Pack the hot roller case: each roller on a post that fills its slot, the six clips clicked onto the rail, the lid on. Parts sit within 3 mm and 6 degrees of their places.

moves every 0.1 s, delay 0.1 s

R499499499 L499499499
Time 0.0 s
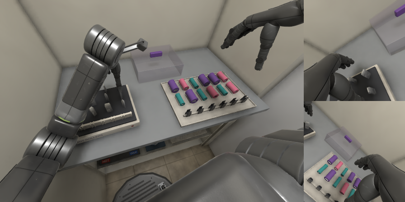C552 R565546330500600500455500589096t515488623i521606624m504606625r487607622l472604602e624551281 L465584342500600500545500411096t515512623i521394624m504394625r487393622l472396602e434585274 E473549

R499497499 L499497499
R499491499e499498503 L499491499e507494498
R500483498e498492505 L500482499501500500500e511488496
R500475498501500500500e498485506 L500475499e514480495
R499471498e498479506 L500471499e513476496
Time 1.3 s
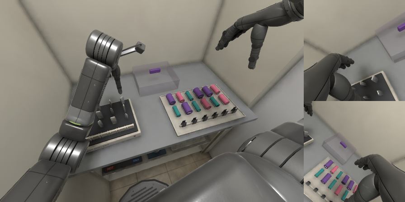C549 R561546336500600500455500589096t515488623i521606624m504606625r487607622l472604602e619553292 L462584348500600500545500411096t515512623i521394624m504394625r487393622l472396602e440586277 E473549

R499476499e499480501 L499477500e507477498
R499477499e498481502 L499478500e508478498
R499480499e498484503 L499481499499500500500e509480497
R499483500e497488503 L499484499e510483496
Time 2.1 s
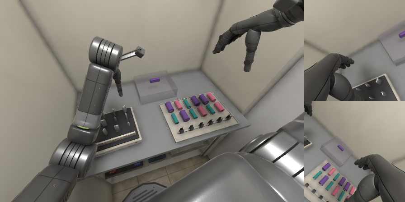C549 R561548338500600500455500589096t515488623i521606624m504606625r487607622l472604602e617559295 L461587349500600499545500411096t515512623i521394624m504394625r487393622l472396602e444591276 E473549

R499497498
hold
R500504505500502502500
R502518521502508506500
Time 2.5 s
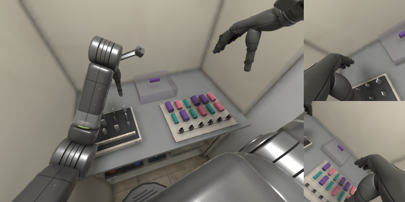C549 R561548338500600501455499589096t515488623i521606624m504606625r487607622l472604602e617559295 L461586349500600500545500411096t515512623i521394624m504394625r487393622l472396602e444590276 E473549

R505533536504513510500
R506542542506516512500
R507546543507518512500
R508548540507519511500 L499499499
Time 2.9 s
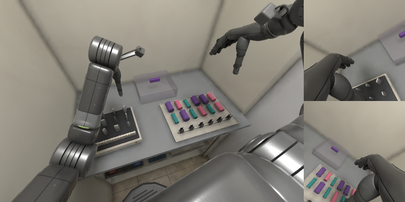C549 R562558349490599505467492594096t515488623i521606624m504606625r487607622l472604602e616570292 L461586349500600500545500411096t515512623i521394624m504394625r487393622l472396602e444590276 E473549

R507551537507519510500
R506553532507519508500
R502556529507520507500
R497557526506521507500
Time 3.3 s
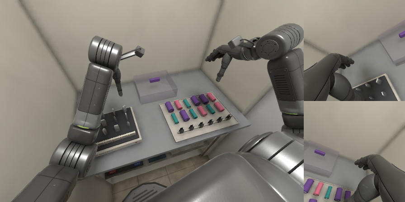C549 R565580365478596518496481598096t515488623i521606624m504606625r487607622l472604602e610591283 L461586349500600500545500411096t515512623i521394624m504394625r487393622l472396602e444590276 E473549

R489558523506521508500
R479556518506520508500
R468553513505520508500
R458547506503520508500
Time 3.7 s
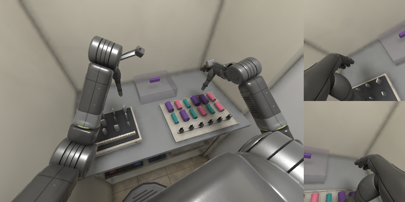C549 R560601374475592531523475594096t515488623i521606624m504606625r487607622l472604602e600605278 L461586349500600500545500411096t515512623i521394624m504394625r487393622l472396602e444590276 E473549

R452542499500521507500
R451535491498521505500
R452530484497522501500
R453524475496522498500
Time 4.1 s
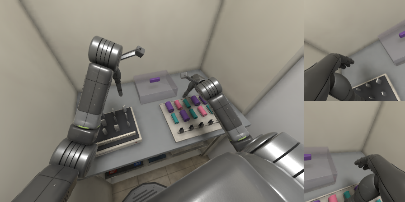C549 R543617373477590537549478584096t515488623i521606624m504606625r487607622l472604602e581619279 L461586349500600500545500411096t515512623i521394624m504394625r487393622l472396602e444590276 E473549

R459516474496518497500
R474507482497511498500
hold
R500499498499501499500
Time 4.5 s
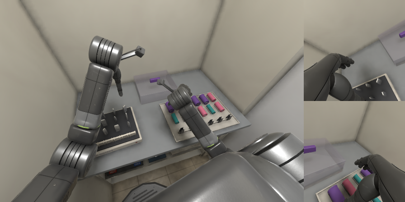C549 R531623366487592537565480573096t515488623i521606624m504606625r487607622l472604602e567624280 L461586350500600500545500411096t515512623i521394624m504394625r487393622l472396602e445590276 E473549

R501499499
hold
hold
hold
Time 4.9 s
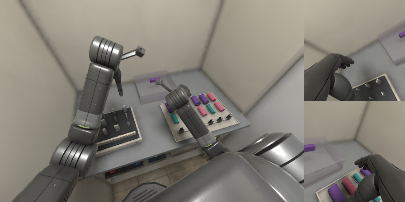C549 R531623366488592536565480573096t515488623i521606624m504606625r487607622l472604602e567624280 L461586350500600500545500411096t515512623i521394624m504394625r487393622l472396602e444590276 E473549

R499498498
R499497498
Re503498502
hold
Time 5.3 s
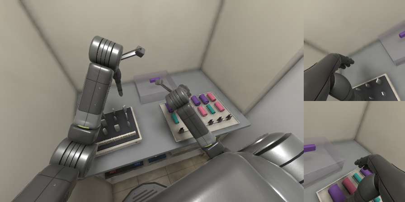C549 R531622366488592536565480573096t515488623i521606624m504606625r487607622l472604602e567623280 L461586350500600500545500411096t515512623i521394624m504394625r487393622l472396602e444590276 E473549

hold
hold
hold
Le490497502
Le481493503
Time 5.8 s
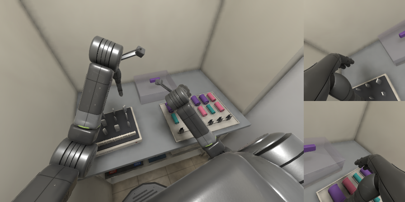C549 R531622366488592536565480573096t515488623i521606624m504606625r487607622l472604602e567623281 L461586350500600500545500411096t515512623i521394624m504394625r487393622l472396602e443590276 E473549

Le475489504
R499498498
hold
hold
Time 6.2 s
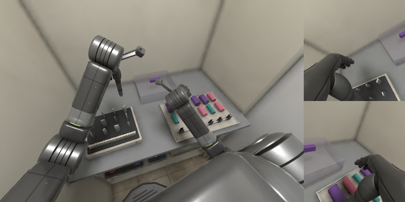C549 R531622366488592536565480573096t515488623i521606624m504606625r487607622l472604602e568623280 L461586350500600500545500411096t515512623i521394624m504394625r487393622l472396602e437587277 E473549

hold
B499499499
B495494496
B487484489
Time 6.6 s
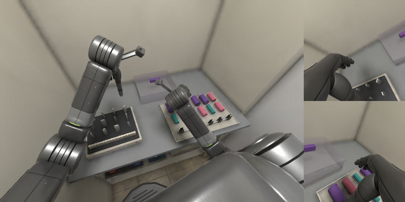C549 R531622366488592536565480573096t515488623i521606624m504606625r487607622l472604602e569623280 L461586350500600499545500411096t515512623i521394624m504394625r487393622l472396602e438587277 E473549

B477473482
B468464475
B461456470
B458452467
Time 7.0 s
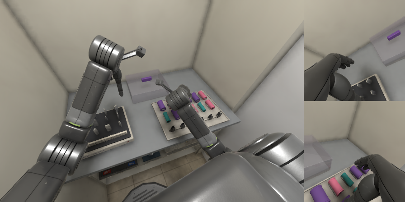C549 R532622365488592536565480573096t515488623i521606624m504606625r487607622l472604602e574623277 L462586349500600500545499411096t515512623i521394624m504394625r487393622l472396602e443587277 E473549

B457450466
B457452467
B460456469
B465461473
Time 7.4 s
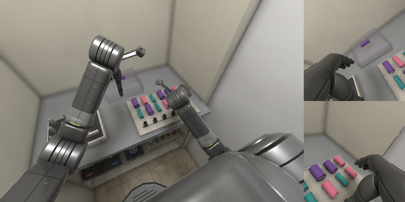C549 R530623365487592536565480573096t515488623i521606624m504606625r487607622l472604602e570623279 L461586349500600499545500411096t515512623i521394624m504394625r487393622l472396602e439587277 E473549

B473469479
B482479486
B492490493
hold
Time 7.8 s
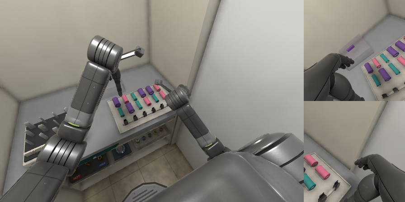C549 R529622366487592536565480573096t515488623i521606624m504606625r487607622l472604602e565623281 L460586349499600500545500411096t515512623i521394624m504394625r487393622l472396602e435588278 E473549

hold
hold
hold
hold
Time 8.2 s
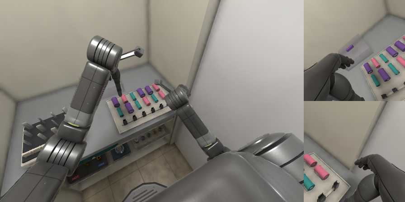C549 R531622365488592536565480573096t515488623i521606624m504606625r487607622l472604602e569623280 L461587349500600499545499411096t515512623i521394624m504394625r487393622l472396602e438587277 E473549

hold
hold
hold
L498499499
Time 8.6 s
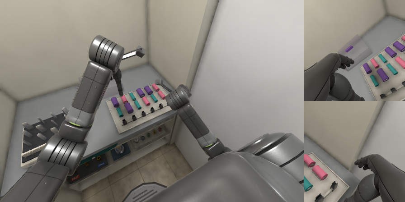C549 R531622366487592536565480573096t515488623i521606624m504606625r487607622l472604602e567623280 L461586350500600500545500411096t515512623i521394624m504394625r487393622l472396602e437587277 E473549

hold
Ri501500500m501500500r500484501l500495502
R501499499i502500500r500456492l502471507
Rm502500500r502438465l506442491
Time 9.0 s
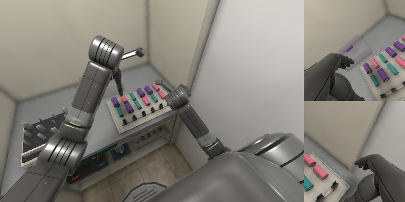C549 R531622366487592536565480573096t515488623i522606624m504606625r487597623l472601604e568623280 L461586350500600499545500411096t515512623i521394624m504394625r487393622l472396602e437587277 E473549

Ri502500500r503452448l507441463
Rr502478457l505466455
Rl501493468
Rr500500495l500501489
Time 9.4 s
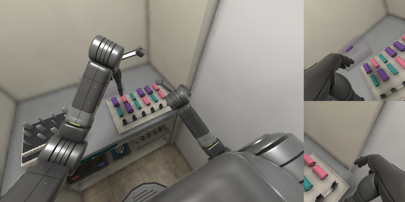C549 R531622366488592536565480573096t515488623i524605624m506606625r490540572l479538568e568623280 L461586350500600500545500411096t515512623i521394624m504394625r487393622l472396602e437587277 E473549

Rr500500498
Rr500500498l501500498
Rr500500498l500501497 Li501500500m501500500r500516501l500505502
Rr500500498l500500498 Li502500500r500543492l502529507
Rl500500498 Lm502500500r502562465l506558491
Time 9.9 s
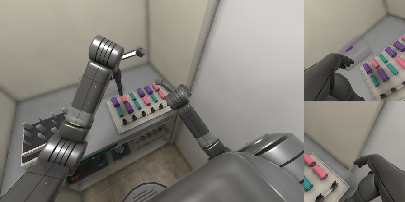C549 R531622366488592536565480573096t515488623i524605624m506606625r490540568l479539561e568623280 L461586350500600500545500411096t515512623i521394624m504394625r487397622l472397603e437587277 E473549

Li502500500r503549448l507559463
Ll505534455
Lr501504479l501507466
Ll500500489
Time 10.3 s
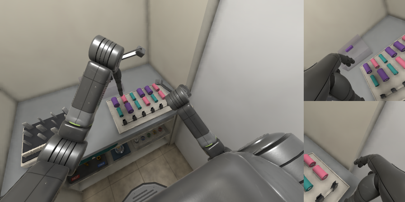C549 R531622366488592536565480573096t515488623i524605624m506606625r490540567l479539559e568623280 L461586350500600500545500411096t515512623i524395624m506394625r490461572l479462568e437587277 E473549

Lr500499495l501500495 E501500
Ll500500498 E514501
Lr500500498l500499498 E542503
E576506
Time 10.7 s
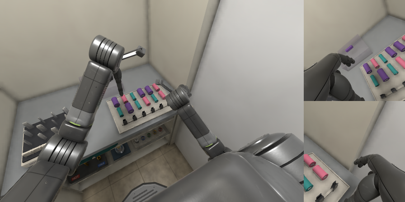C549 R534622365488592536567480572096t515488623i524605624m506606625r490540567l479539559e569623279 L464586350500600500543500410096t515512623i524395624m506394625r490460566l479461560e438587279 E474549

E604508
E615508
E605507
E576505
